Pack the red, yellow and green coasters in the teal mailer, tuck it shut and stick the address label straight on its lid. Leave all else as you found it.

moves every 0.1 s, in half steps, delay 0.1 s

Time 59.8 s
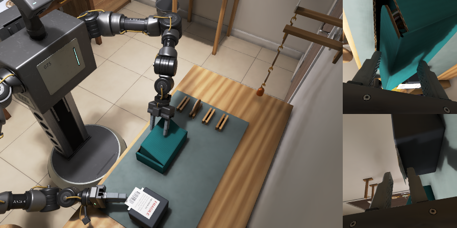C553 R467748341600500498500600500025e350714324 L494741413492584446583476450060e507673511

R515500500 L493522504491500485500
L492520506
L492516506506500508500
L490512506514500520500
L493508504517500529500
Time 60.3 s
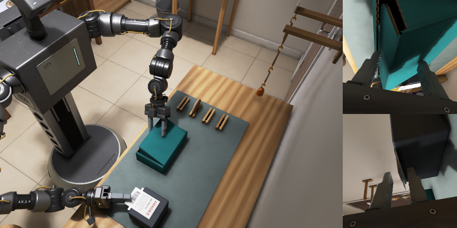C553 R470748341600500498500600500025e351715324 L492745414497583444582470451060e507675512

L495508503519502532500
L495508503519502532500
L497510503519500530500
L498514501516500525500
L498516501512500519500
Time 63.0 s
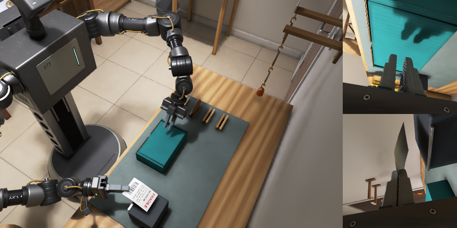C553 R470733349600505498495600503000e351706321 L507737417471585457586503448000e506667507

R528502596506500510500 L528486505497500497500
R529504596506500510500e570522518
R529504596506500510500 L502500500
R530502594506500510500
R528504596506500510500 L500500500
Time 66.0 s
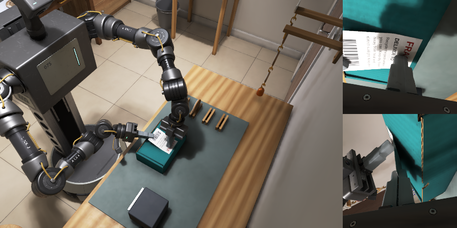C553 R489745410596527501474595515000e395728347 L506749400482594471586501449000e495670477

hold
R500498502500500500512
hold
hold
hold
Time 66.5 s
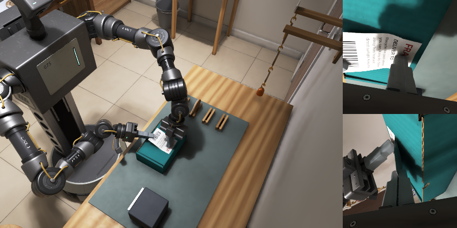C553 R489745410596527500474595515001e395728347 L506750400482594471586500449000e495670477

hold
hold
R488498499
R478496497e493502496
R469492492e486500488
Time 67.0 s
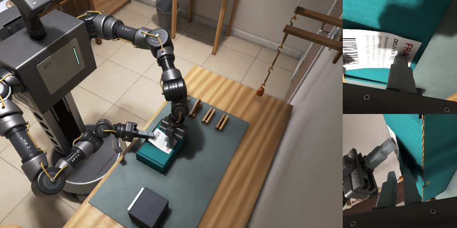C553 R488744410596527501474595515012e395728347 L506750400482594471586500449000e495670477

R467486483500498500500
R465478460500494500500
R464470437500490498500 L498506500
R462466422500486500500e426396407 L493496502
R460466420500484500500e421386414 L486488507
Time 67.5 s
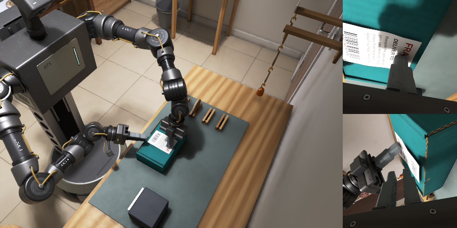C553 R479740403596526504474595514012e387722338 L506750400482594471586500449000e495670477

R460464422500484500500e413390427 L471488517
R459466426502486500500e411404443 L458494527
R466472440500488502500e425432463 L461504523
R478482457500492502500e444452476 L476512515
R489490477 L490516506
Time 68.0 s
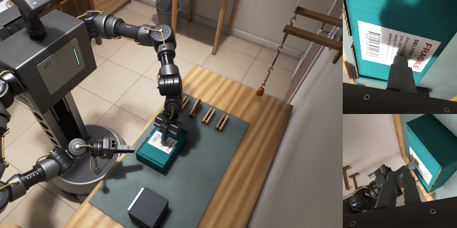C553 R469731384595526516472595511012e364697321 L498749404482594471586500449000e499670484

L498514501
hold
L500506500
L495498503
L488488507
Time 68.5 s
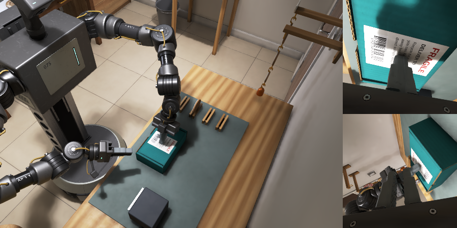C553 R468730382595527517471595511012e363696320 L497750404482594471586500449000e499670485

L471488517
L458494527
L461506525
L476512515e505504512
L491514504e500502500
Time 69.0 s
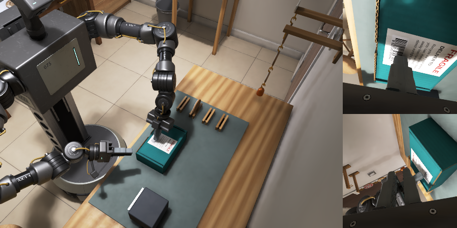C553 R468730382595527517471595511012e363695320 L490749409482594471586500449000e501670490

L496512499
L498508500
hold
hold
hold
hold
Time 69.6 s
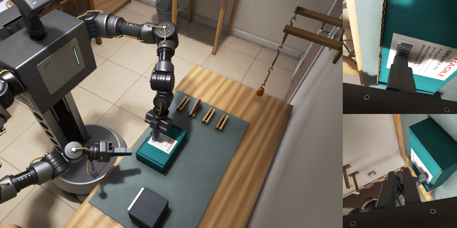C553 R468730382595527517471595511012e363696320 L490750409482594471586500449000e501670490

R500500500500500500540 L503488503500500500540
R500500500500500500540 L511468507498500501540
R500500500500500500540 L536450521493500504540
R500500500500500500534 L560448540490500508540
L578448551485500509540
L584452552485500509540
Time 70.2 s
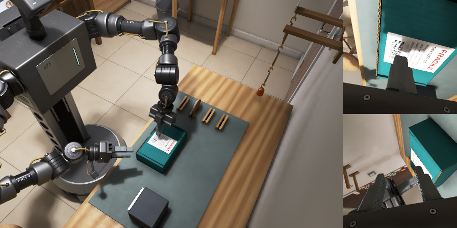C553 R468731382595527517471595511055e363696320 L496743413480592467586500449000e503667497

L580454551485500509540
L577454548485500509540
L560462540488500507529
L546472530493500504500e501486529
L523488516e499488512
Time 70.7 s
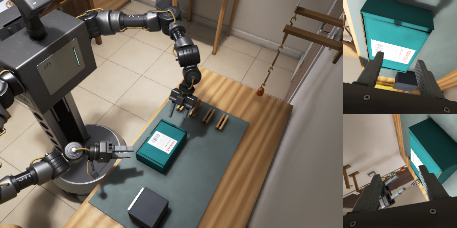C553 R468731382595527517471595511060e363696320 L515731425473586456586500449059e506665513

L509494504498500500500
hold
hold
hold
hold
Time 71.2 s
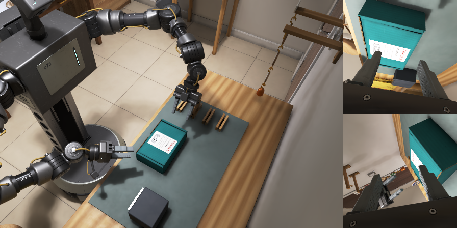C553 R468731382595527517471595511060e363696320 L518729427473585454586500449060e506663514

hold
hold
hold
hold
hold
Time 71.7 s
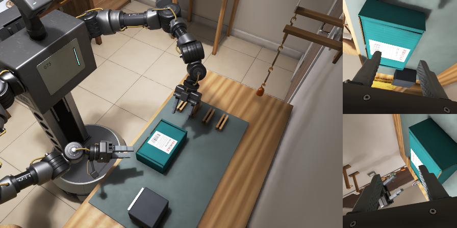C553 R468731382595527517471595511060e363696320 L518729427473585454586500449060e506663514

hold
hold
hold
hold
hold
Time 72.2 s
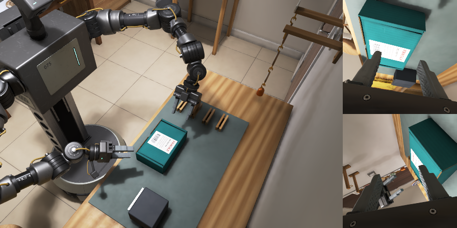C553 R468731382595527517471595511060e363696320 L518729427473585454586500449060e506663514

done
